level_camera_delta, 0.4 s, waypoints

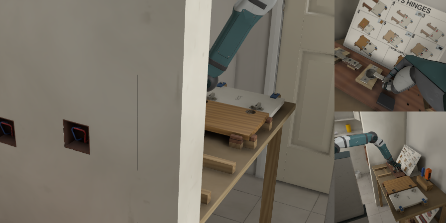R -13 773 1518, -17 94 -31, -88 0 48, 6, tips 15 31 125, 15 61 126, 6 44 74. Base. Camera 825, 1 41 91, 100 -2 0

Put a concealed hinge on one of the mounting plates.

R500494500500500500494t502520493i503483493m500500495 B500500500
